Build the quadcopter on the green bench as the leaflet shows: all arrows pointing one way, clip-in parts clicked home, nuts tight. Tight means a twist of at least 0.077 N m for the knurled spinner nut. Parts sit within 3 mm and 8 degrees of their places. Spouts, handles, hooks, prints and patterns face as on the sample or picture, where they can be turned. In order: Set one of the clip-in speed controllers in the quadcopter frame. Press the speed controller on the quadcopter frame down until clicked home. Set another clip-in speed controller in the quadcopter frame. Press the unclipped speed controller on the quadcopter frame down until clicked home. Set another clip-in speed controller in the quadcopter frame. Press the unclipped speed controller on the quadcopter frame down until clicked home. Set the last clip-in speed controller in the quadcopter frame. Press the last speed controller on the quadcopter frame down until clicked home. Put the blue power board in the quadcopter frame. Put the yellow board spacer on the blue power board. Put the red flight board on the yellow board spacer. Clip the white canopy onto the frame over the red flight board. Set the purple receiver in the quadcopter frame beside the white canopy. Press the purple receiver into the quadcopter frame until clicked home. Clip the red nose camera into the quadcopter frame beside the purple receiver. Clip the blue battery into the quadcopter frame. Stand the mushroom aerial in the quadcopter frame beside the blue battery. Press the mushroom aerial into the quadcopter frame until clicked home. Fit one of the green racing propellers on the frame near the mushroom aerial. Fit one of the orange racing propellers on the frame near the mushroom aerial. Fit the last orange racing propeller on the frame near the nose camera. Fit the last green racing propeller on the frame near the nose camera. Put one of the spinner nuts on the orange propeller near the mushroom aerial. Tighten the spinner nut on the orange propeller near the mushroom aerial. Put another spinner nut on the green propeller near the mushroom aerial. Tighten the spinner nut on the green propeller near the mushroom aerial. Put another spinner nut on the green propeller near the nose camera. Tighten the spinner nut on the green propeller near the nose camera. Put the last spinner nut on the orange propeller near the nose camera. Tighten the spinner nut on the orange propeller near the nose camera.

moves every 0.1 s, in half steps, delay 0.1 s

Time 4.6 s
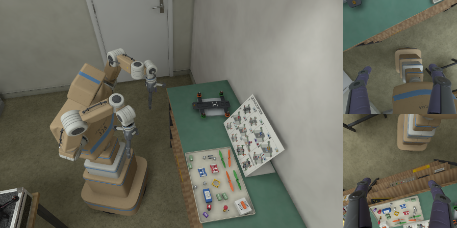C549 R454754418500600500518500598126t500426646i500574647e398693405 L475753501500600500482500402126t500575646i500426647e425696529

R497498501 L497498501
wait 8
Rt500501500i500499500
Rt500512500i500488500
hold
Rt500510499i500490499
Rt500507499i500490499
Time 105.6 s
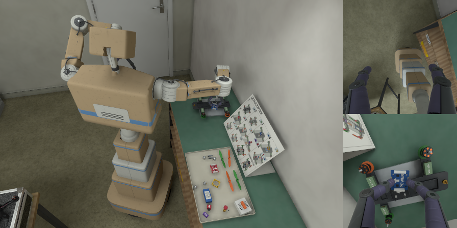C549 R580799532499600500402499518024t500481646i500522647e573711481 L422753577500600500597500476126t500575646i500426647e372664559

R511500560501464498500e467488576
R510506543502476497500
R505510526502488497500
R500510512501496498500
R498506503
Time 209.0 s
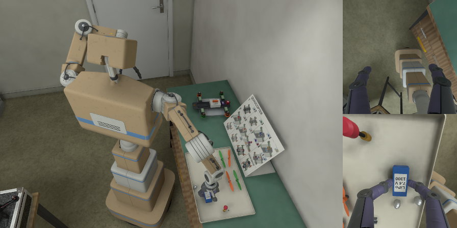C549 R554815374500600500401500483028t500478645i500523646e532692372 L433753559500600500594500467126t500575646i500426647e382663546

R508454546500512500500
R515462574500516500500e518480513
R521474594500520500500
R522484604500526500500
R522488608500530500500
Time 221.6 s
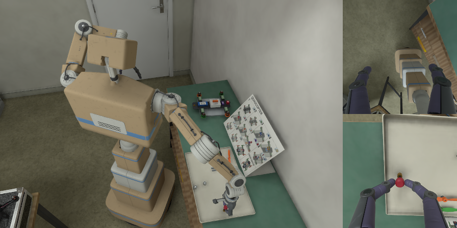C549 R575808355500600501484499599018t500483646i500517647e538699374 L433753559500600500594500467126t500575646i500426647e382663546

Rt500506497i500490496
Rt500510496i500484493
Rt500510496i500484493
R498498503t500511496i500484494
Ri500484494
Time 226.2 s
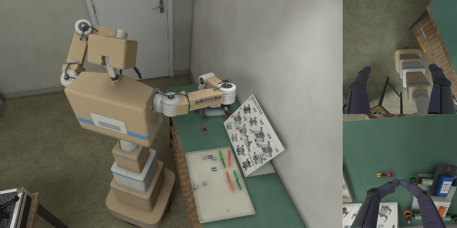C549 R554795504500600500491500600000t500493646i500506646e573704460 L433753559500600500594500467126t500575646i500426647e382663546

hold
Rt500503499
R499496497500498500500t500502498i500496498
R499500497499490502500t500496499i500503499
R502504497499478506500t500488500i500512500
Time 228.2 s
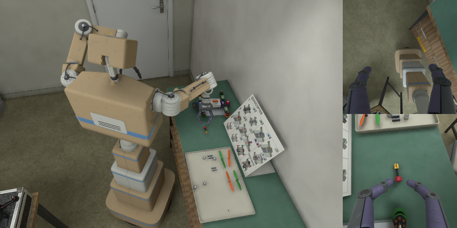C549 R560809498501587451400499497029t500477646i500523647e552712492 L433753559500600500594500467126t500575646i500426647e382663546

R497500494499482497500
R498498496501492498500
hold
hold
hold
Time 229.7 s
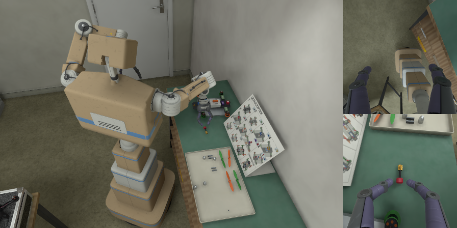C549 R560810497510587451402500480029t500477646i500523647e551711493 L433753559500600500594500467126t500575646i500426647e382663546

R497530494
R497530494
R498524492
R501512491
R500504493
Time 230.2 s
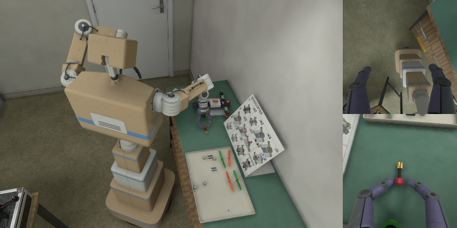C549 R560817496509586451402500481029t500477646i500523647e549717493 L433753559500600500594500467126t500575646i500426647e382663546

hold
hold
Rt500506500i500495500
hold
Rt500506500i500495500
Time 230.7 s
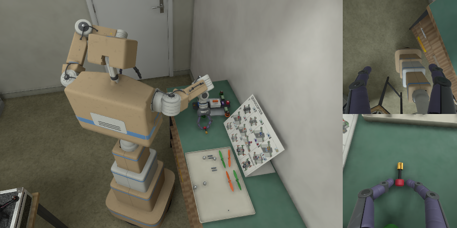C549 R561818495510587451402500481024t500480646i500521647e549718493 L433753559500600500594500467126t500575646i500426647e382663546

Rt500506500i500494500
Rt500506500i500494500
Rt500503498i500496498
Rt500506496i500489495
Rt500510495i500483493
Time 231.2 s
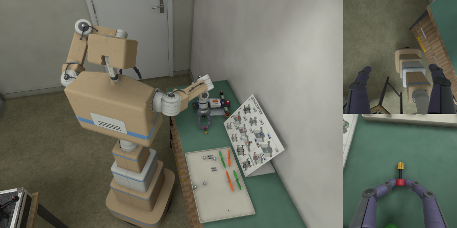C549 R561818496510587451402500481016t500484646i500517647e549718493 L433753559500600500594500467126t500575646i500426647e382663546

Rt500511496i500484493
hold
hold
R498486496503500502500
R498478496508500502500
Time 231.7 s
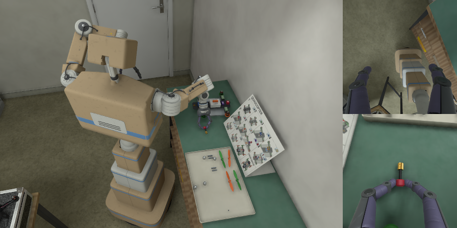C549 R561818495510587451402500481015t500485646i500516646e549718493 L433753559500600500594500467126t500575646i500426647e382663546

R499476495521500503500
R498478492534500506500
R497476489545500510500
R499476490551500512500
R499476490556500512500
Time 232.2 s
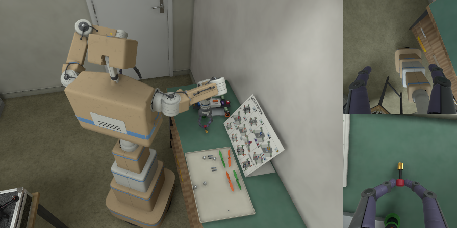C549 R561813495505597476402500481015t500485646i500516646e565708477 L433753559500600500594500467126t500575646i500426647e382663546

R496478491557500513500
R496480491557500513500
R497484489556500512500
R497486489556500512500
R498490492558500511500
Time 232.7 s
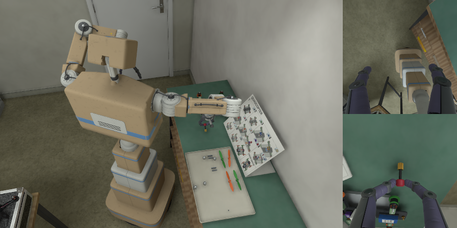C549 R560809494494596526402499481015t500485646i500516646e576706438 L433753559500600500594500467126t500575646i500426647e382663546

R501494491558500511500
R501496491557500510500
R503498490555500509500
R503500490552500510500
R501502491543498507500e503534527
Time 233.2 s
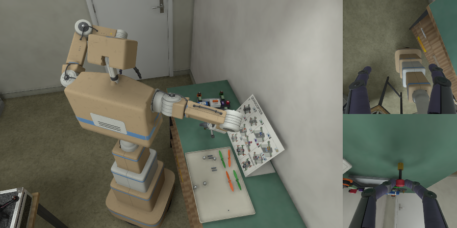C549 R561807494487572569402500482015t500485646i500516646e573707417 L433753559500600500594500467126t500575646i500426647e382663546

R495504492532498505500e500538523
R494502494517498503500
R493500496
R496498500503500499500
hold
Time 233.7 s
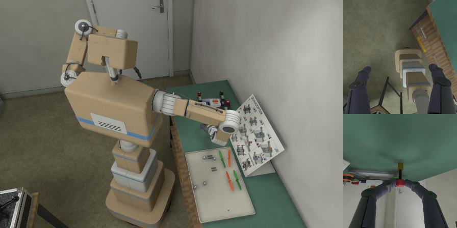C549 R561807493484557581402500481015t500485646i500516646e573713421 L433753559500600500594500467126t500575646i500426647e382663546

hold
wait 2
R497500498
R497502498497500501500
R498506499
R497506501498500499500
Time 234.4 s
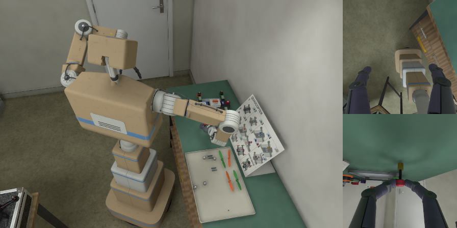C549 R561808493484557581402500481015t500485646i500516646e573714422 L433753559500600500594500467126t500575646i500426647e382663546

R497504498
R498502499
hold
hold
R497498498
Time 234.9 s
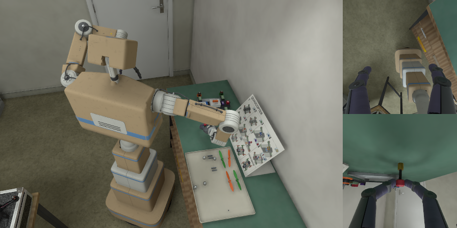C549 R561810493484558580402500481015t500485646i500516646e573715423 L433753559500600500594500467126t500575646i500426647e382663546

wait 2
Rt500505498i500492497
Rt500501500i500499500
Rt500498500i500502500
Rt500496500i500504500
Rt500493500i500506500
hold
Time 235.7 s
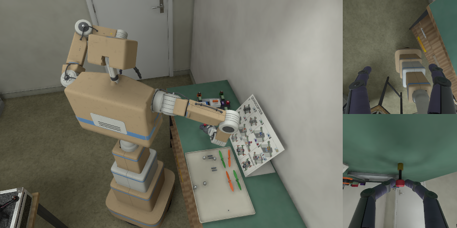C549 R561810493484558580402500481020t500482646i500518646e573715423 L433753559500600500594500467126t500575646i500426647e382663546

Ri500502500
hold
hold
hold
R498490499494500499500
R497482501485500498500
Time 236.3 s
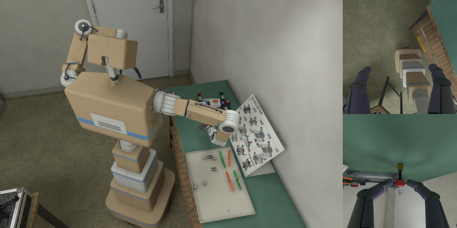C549 R561810493484558580402500481029t500476646i500523646e573715423 L433753559500600500594500467126t500575646i500426647e382663546

R496476502473500495500
R495474504458500492500
R495474504452498490500
R495478504448498490500
R498482503448498490500
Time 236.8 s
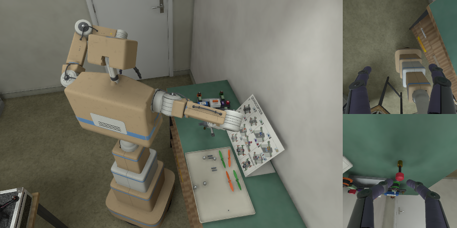C549 R560805494488581558402500481029t500476646i500522646e573706416 L433753559500600500594500467126t500575646i500426647e382663546

R499484506448500490500
R499488506449500488500
R499490506449500488500
R496492507451500489500
R496494507458500492500
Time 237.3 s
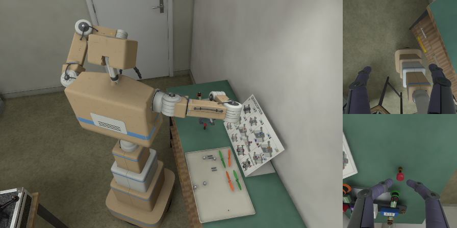C549 R561803494496598517402500480029t500476646i500522646e576708433 L433753559500600500594500467126t500575646i500426647e382663546

R495496504472500493500
R496496500486502496500
hold
R497498498
hold
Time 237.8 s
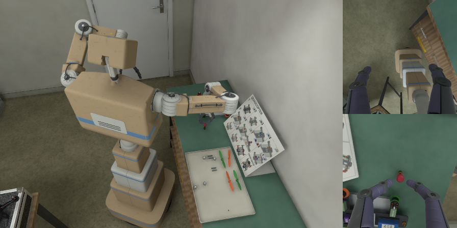C549 R561803494500600500402500481029t500476646i500522646e575710448 L433753559500600500594500467126t500575646i500426647e382663546

hold
hold
R497498501
hold
hold
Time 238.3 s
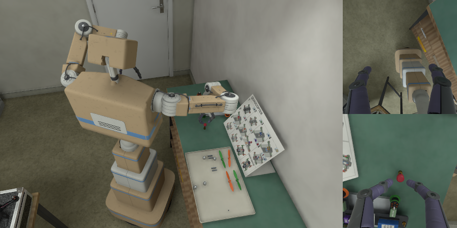C549 R561803495500600500402500481029t500476646i500522646e575710449 L433753559500600500594500467126t500575646i500426647e382663546

hold
R497504498500498500500t500501500
R494514499
R494520499
R497520498
R497516498
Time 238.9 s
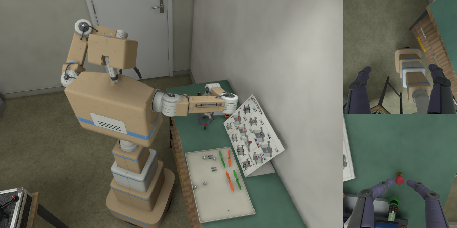C549 R560807495500600500402500480028t500477646i500522646e575711450 L433753559500600500594500467126t500575646i500426647e382663546

R498508499t500505500i500495500
R497502498
Rt500505500
Rt500505500i500495500
Rt500505500
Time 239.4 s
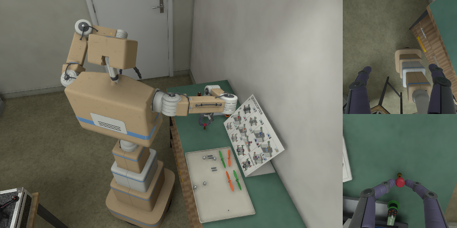C549 R560809495500600500402500480019t500483646i500518646e575713450 L433753559500600500594500467126t500575646i500426647e382663546

Rt500502499i500498499
R498498499t500505498i500492497
R498496499t500509496i500485494
R498482499t500510495i500484493
R496466502500502500500t500511496i500484494
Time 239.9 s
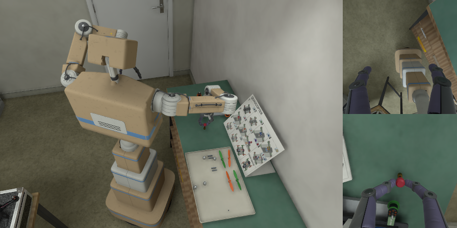C549 R560809495500600500402500480015t500485646i500516646e575713450 L433753559500600500594500467126t500575646i500426647e382663546

R492452514t500511496
R486442531500504500500
R477440554500504500500e492470553
R472442574500506500500e484456579
R470452589498506499500e472448599
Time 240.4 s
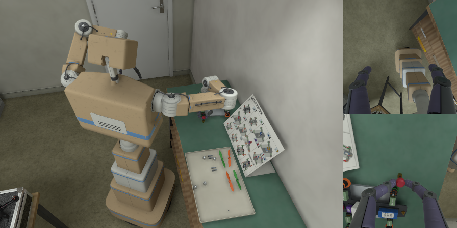C549 R557796503499600501401499483015t500485646i500516646e574708455 L433753559500600500594500467126t500575646i500426647e382663546

R467468595498506499500e458452603
R467484599501506498500e450470601
R466496601501506498500e444488599 L498496496
R468502590500506500500
R471502580502506501500
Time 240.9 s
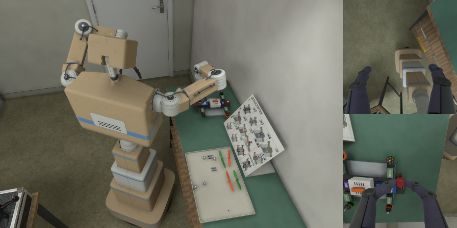C549 R550791529500600499401500489015t500485646i500516646e564698480 L433752559500600500594500467126t500575646i500426647e382663546

R477508563
R480510549501504498500
R485512529
R492512514
R498508503
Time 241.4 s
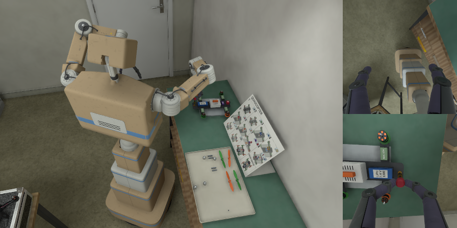C549 R545794543500600499400500492015t500485646i500516646e551701494 L433753559500600500594500467126t500575646i500426647e382663546

R498502499503500499500
hold
hold
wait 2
R499496495
hold
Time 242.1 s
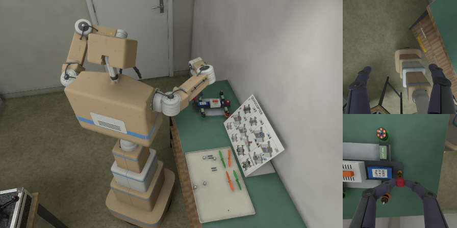C549 R545795543500600500400500492015t500485646i500516646e551702494 L433753559500600500594500467126t500575646i500426647e382663546

hold
hold
R498498496t500512495i500482493
R498502496i500481492
R498504496
R497506498t500513495
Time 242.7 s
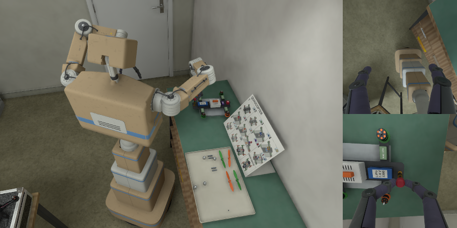C549 R545796543500600500400500492014t500485646i500516646e551702494 L433753559500600500594500467126t500575646i500426647e382663546

R498506499
R499506497
R498506496
R498506496
R497504498
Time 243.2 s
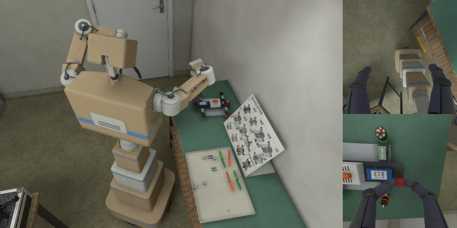C549 R545798543500600500400500493014t500485646i500516646e551704494 L433753559500600500594500467126t500575646i500426647e382663546

hold
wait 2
Rt500506498i500490497
Rt500499500i500499500
Rt500498500i500502500
R498494496t500496500i500504500
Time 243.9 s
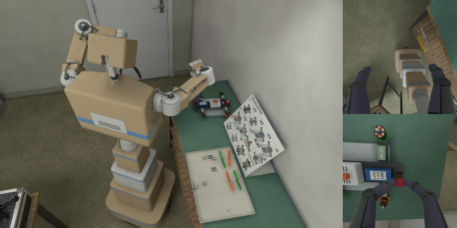C549 R545799543500600500400500492017t500483646i500517647e551705494 L433753559500600500594500467126t500575646i500426647e382663546

R498492496i500504500
R498490496t500496500
R498488496i500501500
R497488498
R497488498
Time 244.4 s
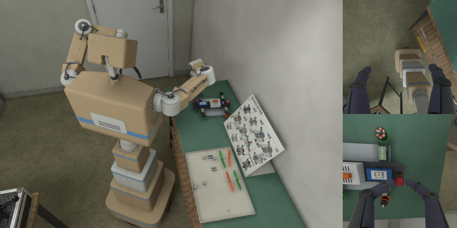C549 R545797543500600500400500492026t500478646i500521647e551704494 L433753559500600500594500467126t500575646i500426647e382663546

R497488498i500501500
R498486496
R498486496
R499486497t500505500i500495500
R498488496
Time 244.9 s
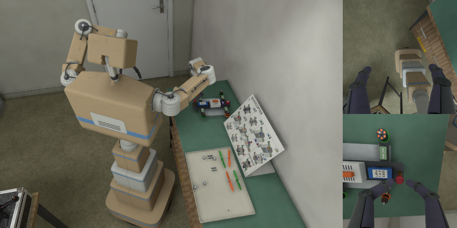C549 R545795543500600500400500492027t500478646i500522647e552702494 L433753559500600500594500467126t500575646i500426647e382663546

R498488496t500505500i500495500
R498490496t500505500i500495500
R498492496t500505500i500495500
Rt500505500i500495500
Rt500505500i500495500
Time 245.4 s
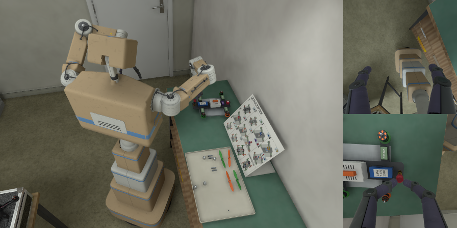C549 R545793543500600500400500492010t500487646i500514647e552701493 L433753559500600500594500467126t500575646i500426647e382663546

R498498499t500505500i500495500
R498500499t500505500i500495500
R498502496t500504500i500495500
R498504496t500503499i500496499
R498506496t500510495i500486493
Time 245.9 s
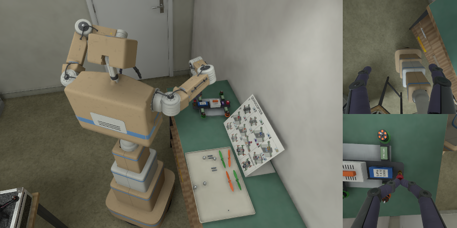C549 R545794543500600500400500492000t500494647i500508647e552701493 L433753559500600500594500467126t500575646i500426647e382663546

R497508498t500512495i500483492
R498508496t500504499i500494498
R496512495t500506498i500492497
R498516496
R499520495
